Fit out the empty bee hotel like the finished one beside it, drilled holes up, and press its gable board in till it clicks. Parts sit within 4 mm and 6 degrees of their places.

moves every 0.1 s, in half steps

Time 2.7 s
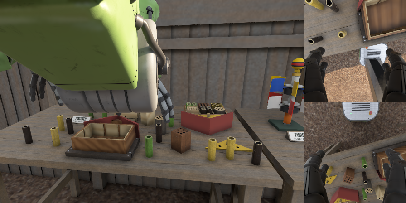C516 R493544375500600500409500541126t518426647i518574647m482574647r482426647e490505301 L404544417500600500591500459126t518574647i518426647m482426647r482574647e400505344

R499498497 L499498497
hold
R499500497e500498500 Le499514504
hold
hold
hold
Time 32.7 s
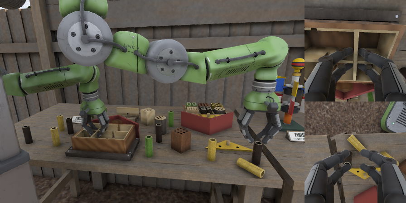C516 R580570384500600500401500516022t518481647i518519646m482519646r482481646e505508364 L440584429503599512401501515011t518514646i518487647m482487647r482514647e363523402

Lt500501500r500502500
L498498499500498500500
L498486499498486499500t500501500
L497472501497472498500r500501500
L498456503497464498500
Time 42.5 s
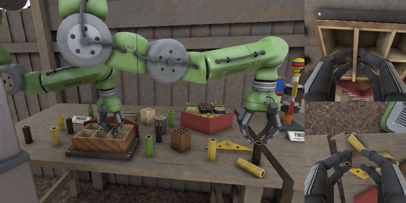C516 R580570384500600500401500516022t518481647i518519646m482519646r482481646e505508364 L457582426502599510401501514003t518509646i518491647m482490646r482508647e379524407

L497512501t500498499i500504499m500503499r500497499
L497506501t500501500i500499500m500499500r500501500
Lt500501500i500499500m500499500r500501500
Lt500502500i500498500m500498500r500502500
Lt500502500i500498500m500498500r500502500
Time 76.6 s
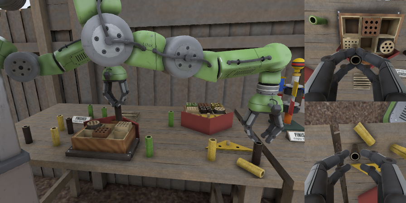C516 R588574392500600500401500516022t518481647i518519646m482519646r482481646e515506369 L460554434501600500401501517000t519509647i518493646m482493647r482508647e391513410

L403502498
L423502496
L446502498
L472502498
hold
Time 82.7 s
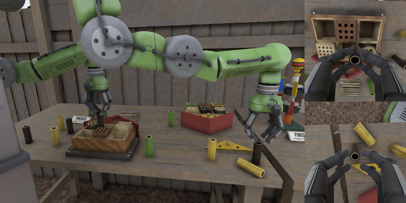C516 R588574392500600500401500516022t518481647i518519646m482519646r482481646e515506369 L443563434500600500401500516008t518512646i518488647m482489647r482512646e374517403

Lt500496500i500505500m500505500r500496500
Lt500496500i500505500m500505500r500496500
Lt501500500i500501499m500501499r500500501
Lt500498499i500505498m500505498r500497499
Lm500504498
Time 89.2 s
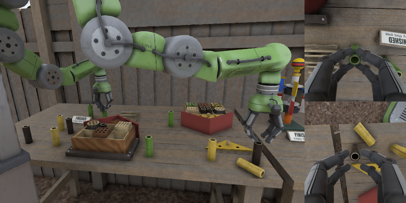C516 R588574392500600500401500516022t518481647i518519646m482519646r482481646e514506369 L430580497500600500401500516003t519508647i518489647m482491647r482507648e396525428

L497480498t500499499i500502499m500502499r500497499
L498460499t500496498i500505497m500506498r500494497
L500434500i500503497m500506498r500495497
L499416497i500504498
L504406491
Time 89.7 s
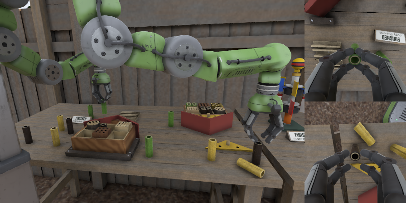C516 R588574392500600500401500516022t518481647i518519646m482519646r482481646e514506369 L430566496500600500401500516001t519507646i518490646m482492646r482506647e396521428

L513412477500500500500r500495498e506466499
Re502500501 L532436449e503472481
L551462421
L556484403
L556496395
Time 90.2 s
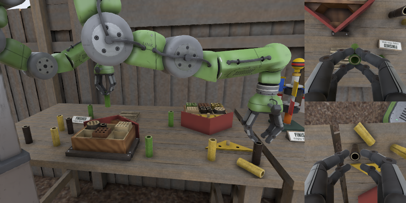C516 R588574392500600500401500516022t518481647i518519646m482519646r482481646e514506369 L441554479500600501401500516001t519507646i518490646m482492646r482506647e396514421

L549500391
L544500388
L540500387498500499500
L540502387
L540502387
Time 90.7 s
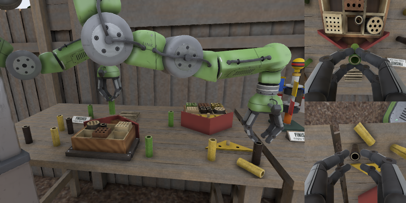C516 R588574392500600500401500516022t518481647i518519646m482519646r482481646e515506369 L452554451500600502401500516001t519507646i518490646m482492646r482506647e390512411

L540500387498500499500
L540500387
L540502387
L537500390e508498498
L534500400e516506498
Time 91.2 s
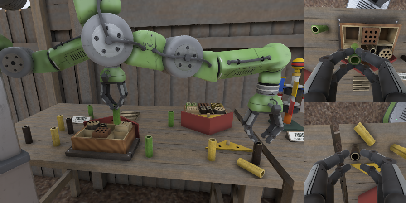C516 R588574392500600500401500516022t518481647i518519646m482519646r482481646e515506369 L463554423500600502401500516001t519507646i518490646m482492646r482506647e388510408

Re500502500 L526500421e517510499
L518500445
L508500470498500499500
hold
hold
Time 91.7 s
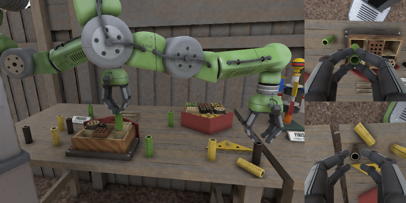C516 R588574392500600500401500516022t518481647i518519646m482519646r482481646e514506369 L466554413500600502401500516001t519507646i518490646m482492646r482506647e391511408

hold
hold
L496514499
L497532501
L497542501
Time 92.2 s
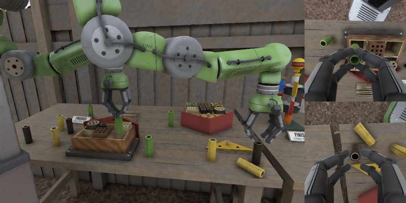C516 R588574392500600500401500516022t518481647i518519646m482519646r482481646e514506369 L466558414500600501401500516001t519507646i518490646m482492646r482506647e391512408

L498540499503500499500
L497538498
L497540498
L499550497
L501560496
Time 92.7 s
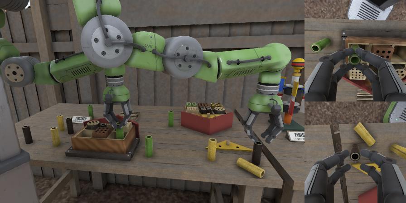C516 R588574392500600500401500516022t518481647i518519646m482519646r482481646e514506369 L466570413500600502401500516001t519507646i518490646m482492646r482506647e390517408

L501556496
L499540497
L499520497t499501500i500502499m500501499r500499499
L497508498t499506500i500497500m500495500r500506500
Lt499509500i500494500m500492500r500510500
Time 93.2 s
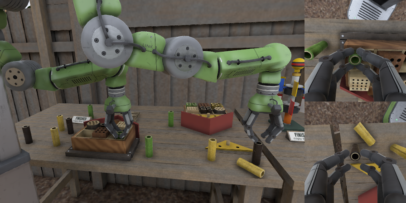C516 R588574392500600500401500516022t518481647i518519646m482519646r482481646e514506369 L467578413500600502401500516006t518511646i518489646m482490646r482509647e390520408

Lt500508500i500493500m500491500r500510500
hold
Lm500497500r500503500
hold
hold
L497480501
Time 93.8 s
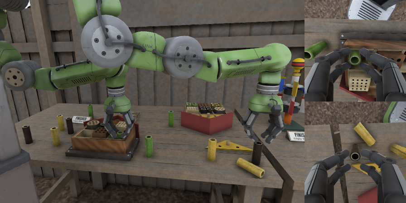C516 R588574392500600500401500516022t518481647i518519646m482519646r482481646e515506369 L467578413500600502401500516019t519517646i518483646m482483646r482517647e390520408

L494464506t500502500i500498500m500498500r500502500
L483462532
L470472562
L459484586499500502500
L453494599
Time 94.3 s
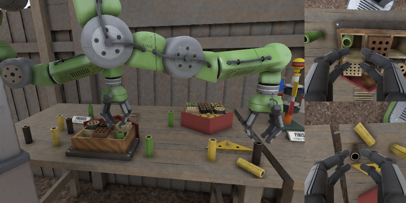C516 R588574392500600500401500516022t518481647i518519646m482519646r482481646e514506369 L462571424500600502401500516022t519519646i518481646m482481646r482519647e386518408

L449498605500500500500
L449500605
L450500606
L451500605
L450500606
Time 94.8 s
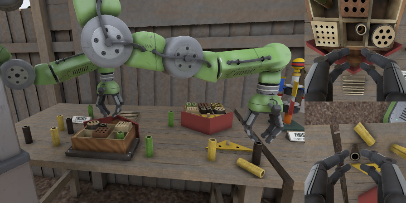C516 R588574392500600500401500516022t518481647i518519646m482519646r482481646e515506369 L450571451501600501401501516022t519519646i518481646m482481646r482519647e386519408

L449500605
L445500603
L442500601502500501500
L435500596
L429500595
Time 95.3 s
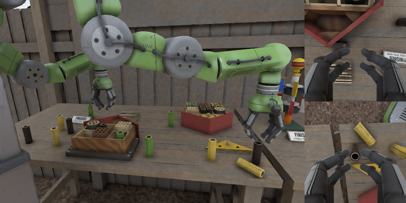C516 R588574392500600500401500516022t518481647i518519646m482519646r482481646e514506369 L436571477501600500401500516022t519519646i518481646m482481646r482519647e391520415

L424498591502500501500
L420498586
L419498585
L419500585
L422500580
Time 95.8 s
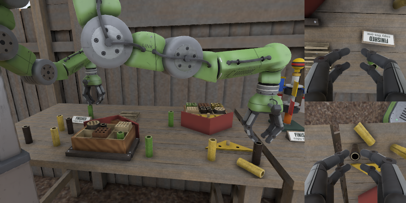C516 R588574392500600500401500516022t518481647i518519646m482519646r482481646e514506369 L416571499501600500401501516022t519519646i518481646m482481646r482519647e392520427

L429502573
L450510553500500500500
L473520530
L489516509
L496506502
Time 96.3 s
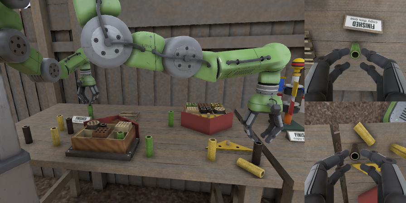C516 R588574392500600500401500516022t518481647i518519646m482519646r482481646e514506369 L405574511501600499401501516022t519519646i518481646m482481646r482519647e391520436

L498498499502500501500
hold
L498502499t500498500i500502500m500502500r500497500
L498514499t500498499i500504499m500503499r500496499
L500526500t500497499i500504499m500504499r500495499
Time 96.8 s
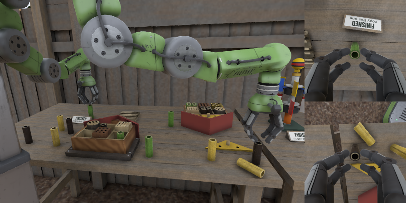C516 R588574392500600500401500516022t518481647i518519646m482519646r482481646e514506369 L405575511500600500401500516020t519518646i518482646m482482646r482517647e391520435

L501530498t500496500i500504500m500503500r500496500
L498526499t500497501i500503501m500503501r500496501
L498516499502500501500t500497501i500503501m500503501r500496501
Lt500496500i500504500m500504500r500495500
Lt500495500i500505500m500505500r500494500
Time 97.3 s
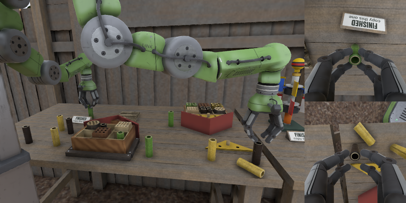C516 R588574392500600500401500516022t518481647i518519646m482519646r482481646e514506369 L405580511500600500401499516010t519513646i518487647m482487646r482511647e391522435

Lt500495500i500505500m500505500r500494500
Lt500496500i500505500m500504500r500494500
Lt500501500i500506500m500500499
L498496499t500498499i500504498m500503499r500496498
L498480499t500497498i500505497m500505498r500494497
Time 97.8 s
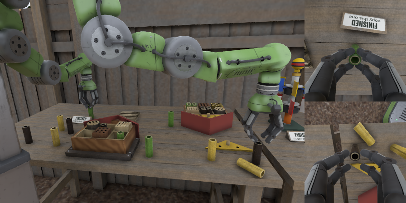C516 R588574392500600500401500516022t518481647i518519646m482519646r482481646e514506369 L406580511500600500401500516003t519510647i518491648m482489646r482507648e391522435

L498460499t500495498r500495497
L498436499i500504498
L501418496
L511410488t500498500
L524414475i500505498
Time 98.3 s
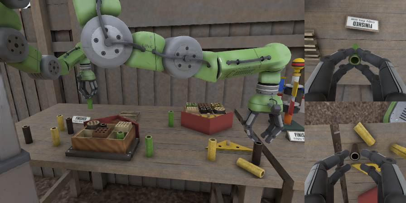C516 R588574392500600500401500516022t518481647i518519646m482519646r482481646e514506369 L406564510500600501401500516001t519508646i518491647m482491646r482506647e392516435

L546434456
L568458438
L582482425
L586494423
L586500418
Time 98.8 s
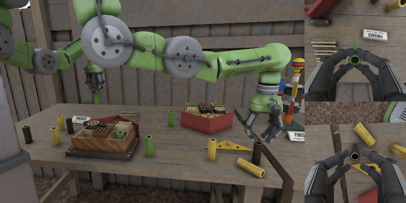C516 R588574392500600500401500516022t518481647i518519646m482519646r482481646e514506369 L423554495499600501401499516001t519508647i518491647m482491646r482506647e394511426

L585500417
L576502411e500498464
L568500406e496502463
L557502396
L547500390
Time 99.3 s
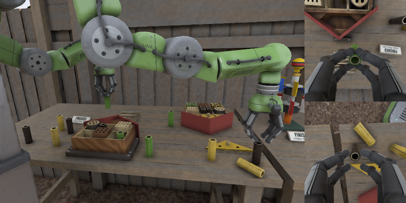C516 R588574392500600500401500516022t518481647i518519646m482519646r482481646e514506369 L443554472499600501401499516001t519508647i518491647m482491646r482506647e393510416

L538502386e475502462
L532500384e473506468
L529502385
L529500385
L529502385
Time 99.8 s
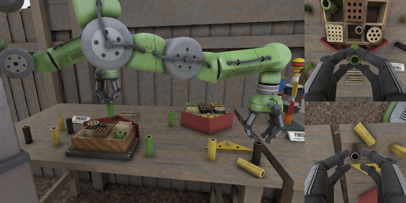C516 R588574392500600500401500516022t518481647i518519646m482519646r482481646e515507369 L452554444499600502401499516001t519508647i518491647m482491646r482506647e386510408

L528502386
L527502391
L525502399
L520500420t499497499
L512500446
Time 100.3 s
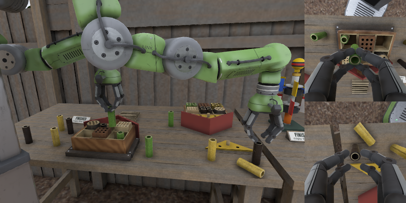C516 R588574392500600500401500516022t518481647i518519646m482519646r482481646e515507369 L459554418499600501401499516001t519508647i518491647m482491646r482506647e384507408

L505500472
L499500490500500500500
hold
hold
R498512499t500503500i500498500m500498500r500502500 L497512498
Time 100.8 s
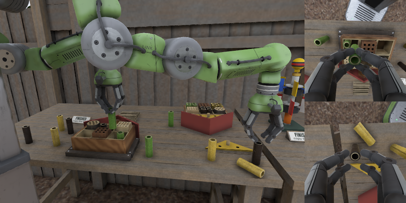C516 R588574392500600500401500516022t518481647i518519646m482519646r482481646e514507369 L460554415499600501401499516000t519508647i518491647m482491646r482506647e385507408

R498524499t500503499i500496499m500496499r500504499e502502501 L497524498497502501500e502522501
R498530499t500502500i500498500m500498500r500501500 L498532499
R497526501t500505500i500496500m500496500r500504500 L497532501500500500500
R497514501i500496501m500496501r500503501 L497538501
Rt500505500i500496500m500496500r500504500 L496544499
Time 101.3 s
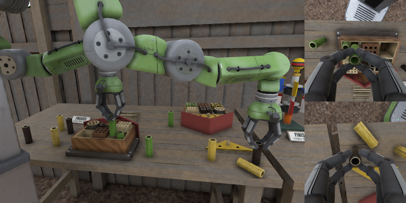C516 R588580392500600500401500516012t518487647i518515647m482514647r482485646e515508369 L460562415499600501401499516000t519508647i518491647m482491646r482506647e384512408

Rt500505500i500495500m500495500r500504500 L497554498
Rt500505500i500495500m500495500r500505500 L496560495
Rt500505500i500495500m500495500 L496552495
Rt500499500i500495500m500500499r500505500 L498536496t500498499i500503499m500503499r500497499
Rt500502499i500497499m500497499r500502499 L498520499t500499500i500501500m500501500r500499500
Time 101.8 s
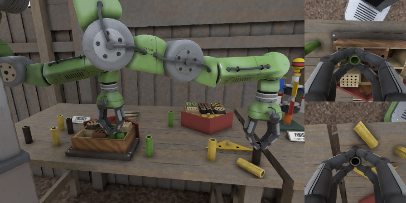C516 R588580392500600500401500516002t519492647i518509647m482510647r482490647e515508369 L460575414499600501401499516001t519508647i518491647m482491646r482506647e384517408

R498500499t500503498i500496498m500495498r500504498 L497510498t500501500i500499500m500499500r500501500
Rm500494498 Lt500502500i500499500m500499500r500501500
Lt500502500i500498500m500498500r500502500
Rt500503499 L497498501t500503500i500498500m500497500r500502500
Lt500506500i500494499m500493500r500507499
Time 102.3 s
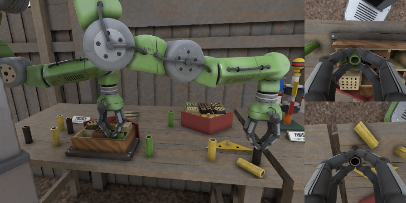C516 R588580392500600500401500516000t519492646i518508646m482508646r482491646e515508369 L460576414499600501401499516006t519510647i518488647m482489646r482509647e383517408

Lt500507500i500492499m500492500r500510499
Li500494500m500495500r500508499
Li500498500m500499500r500504500
R497486501 L497488501
R497468501 L495470504i500501500
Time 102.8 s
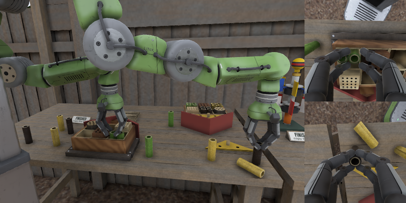C516 R588580392500600500401500516000t519493646i518508646m482508646r482491646e515508369 L460576414499600501401499516019t519517647i518482646m482483646r482517646e383517408

R497444501 L485466529
R496424499 L474478564
R491412503 L464490594
R480412508 L460496606
R457424522 L459500612
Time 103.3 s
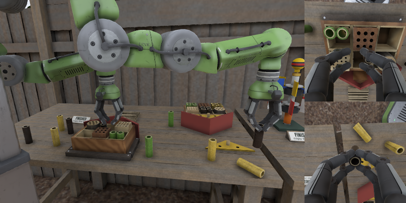C516 R587562393501600500401500516000t519493646i518508646m482508646r482491646e513502369 L454571431499600500401499516019t519517647i518483646m482483646r482517646e381516406

R431444535 L459500612
R411468546 L458498614
R401486551 L458500614
R397496554 L459498612501500498500
R396500555 L459500612
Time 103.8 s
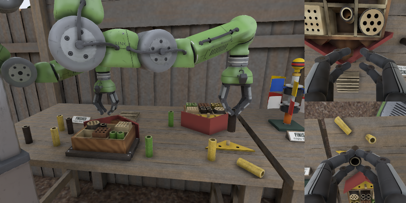C516 R566554404501600500401501516000t519493646i518508646m482508646r482491646e497503369 L444571459500600499401500516019t519517647i518483646m482483646r482517646e387518409

R396502555 L453500610
R397502554 L446498606
R397500554 L429498595
R395500552 L417498581
R395500552 L405500566
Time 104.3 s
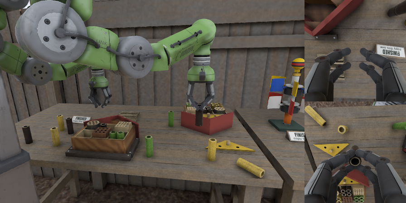C516 R540554418501600500401501516000t519493646i518508646m482508646r482491646e483506367 L428571485500600499401500516019t519517647i518483646m482483646r482517646e392519418

R396500551 L402498552
R396500551 L417498538
R394502547 L439500526
R393502537 L464500514
R390502527e477532492 Le501526510
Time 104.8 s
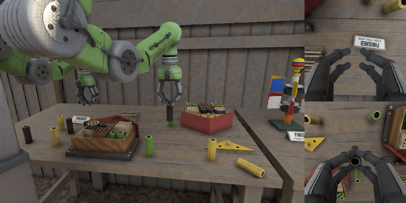C516 R513554431501600500401501516000t519493646i518508646m482508646r482491646e476508366 L410571494500600500401500516019t519517647i518483646m482483646r482517646e390519421

R388500516e477526484 Le502526508
R386500505
R384500497
R384500497
R384500497
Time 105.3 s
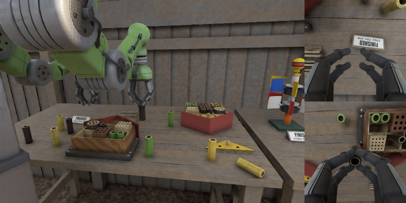C516 R484554433501600500401501516000t519493646i518508646m482508646r482491646e470513360 L410571495500600500401500516019t519517647i518483646m482483646r482517646e390520421

R386500498
R390502496
R394502496e493500500
R413500497e493494503
R437500496e494496506
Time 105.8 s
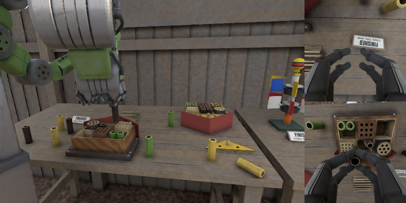C516 R457554433501600500401501516000t519493646i518508646m482508646r482491646e468513360 L410571495500600500401500516019t519517647i518483646m482483646r482517646e390520421

R463500497
hold
hold
hold
hold
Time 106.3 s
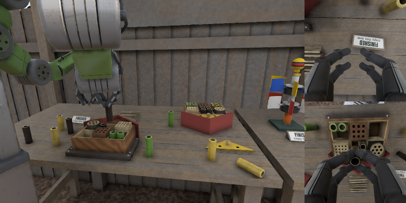C516 R453554433500600500401500516000t519493646i518508646m482508646r482491646e468514361 L410571495500600500401500516019t519517647i518483646m482483646r482517646e390520421

hold
R501500496
hold
hold
R501502498
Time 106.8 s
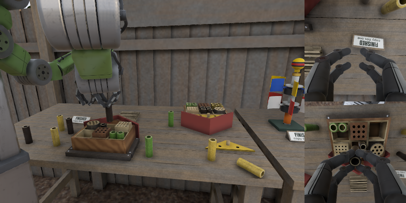C516 R453554433500600500401500516000t519493646i518508646m482508646r482491646e468514360 L410571495500600500401500516019t519517647i518483646m482483646r482517646e390520421

R499510497
R499520497
R499528497
R499532497
R499538497
